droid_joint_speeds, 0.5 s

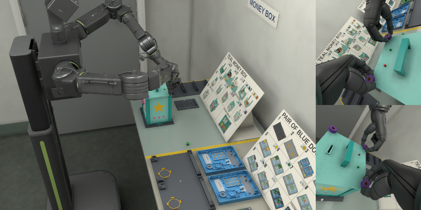R joints 103 39 -113 99 104 -38 -10, 533 -74 187, 0 -2 -100, 44 90 -2, 13, tips 12 26 104, 20 53 105, 6 51 105, -8 33 53, -17 32 48. L joints 112 35 -123 110 69 -39 55, 528 66 188, -1 1 -100, -84 55 1, 13, tips 13 -28 104, 20 -53 105, 5 -54 105, -8 -34 53, -18 -33 48. Torso joints 739. Base. Camera 198 -1426 1092, 16 80 -58, 98 -21 -2

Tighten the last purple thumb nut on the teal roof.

[0.02, -0.20, 0.05, 0.31, -1.25, -0.87, 2.61, 1.00, 0.000, 0.000, 0.000, 0.000, 0.000, 0.000, 0.000, 0.000, 0.000, 0.000, 0.000, -0.005, -0.001, 0.000, -0.004, -0.59, 0.04, 0.73, -0.65, 1.47, -0.65, -2.96, 0.99, 0.000, 0.000, 0.000, 0.000, 0.000, 0.000, 0.000, 0.000, 0.000, 0.000, 0.000, -0.005, -0.001, 0.000, -0.004, -0.001, 0.000, 0.000, 0.000]
